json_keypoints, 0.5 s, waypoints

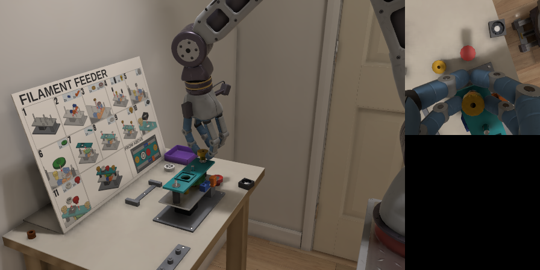R 756 -6 119, -6 -16 -98, -94 34 0, 0, tips 18 -10 143, 18 5 142, -18 20 147, -18 -19 147. Base. Camera 396 762 495, 41 -83 -37, -90 -44 -1
{"arm": {"points": [762.8, 13.4, 237.7, 764.9, -9.6, 119.5, 746.1, -2.7, 119.5], "thumb": [18.3, -10.3, 143.2], "index": [18.4, 5.4, 142.1], "middle": [-18.4, 19.6, 146.5], "ring": [-18.4, -18.9, 146.7]}, "base": [0.0, 0.0, 0.000]}

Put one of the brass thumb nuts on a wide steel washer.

{"arm": {"points": [763.0, 13.5, 237.5, 779.1, -14.4, 119.3, 732.7, 2.4, 119.3], "thumb": [18.3, -24.3, 146.7], "index": [18.4, 24.0, 146.6], "middle": [-18.4, 24.3, 146.5], "ring": [-18.4, -24.0, 146.7]}}
